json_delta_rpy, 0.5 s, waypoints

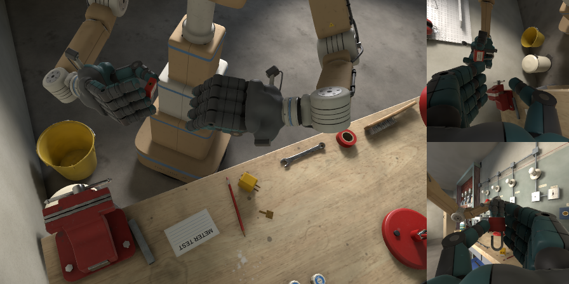R 514 44 1140, -3 91 40, 100 4 -1, 33, tips 0 -32 179, 43 26 184, 14 27 184, -14 27 184, -43 26 184. L 524 208 1141, 11 -87 -48, -26 45 -86, 51, tips 0 39 180, 43 -38 183, 14 -38 183, -14 -38 183, -43 -38 183. Camera 916 290 1707, -51 -7 -86, -34 93 13

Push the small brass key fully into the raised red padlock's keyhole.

{"right": {"position": {"x": 0.6, "y": -0.7, "z": 0.0}, "grip": 0.12, "thumb": {"thumb_x": 0.0, "thumb_y": 24.9, "thumb_z": -8.9}, "index": {"index_x": 0.0, "index_y": -12.3, "index_z": -3.6}, "middle": {"middle_x": 0.0, "middle_y": -12.3, "middle_z": -3.6}, "ring": {"ring_x": 0.0, "ring_y": -12.3, "ring_z": -3.6}, "little": {"little_x": 0.0, "little_y": -12.2, "little_z": -3.6}}, "left": {"position": {"x": 15.6, "y": 84.0, "z": -88.5}, "rotation": {"roll": 32.3, "pitch": 13.2, "yaw": 31.1}, "grip": 0.34, "thumb": {"thumb_x": 0.0, "thumb_y": 2.3, "thumb_z": 0.0}, "index": {"index_x": 0.0, "index_y": -0.1, "index_z": -0.1}, "middle": {"middle_x": 0.0, "middle_y": -0.1, "middle_z": -0.1}, "ring": {"ring_x": 0.0, "ring_y": -0.1, "ring_z": -0.1}, "little": {"little_x": 0.0, "little_y": -0.1, "little_z": -0.1}}}
